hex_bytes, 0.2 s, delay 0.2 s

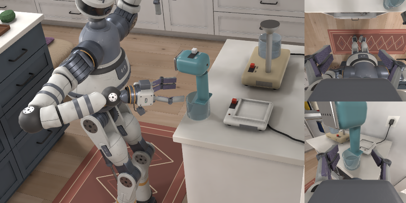R -18 904 1304, 96 17 24, 24 1 -97, 90. L -35 726 1614, 0 100 0, -39 0 -92, 120. Camera 1944, -7 58 81, 99 12 0

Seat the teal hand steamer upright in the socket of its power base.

800800801800800800401800800800800800800000
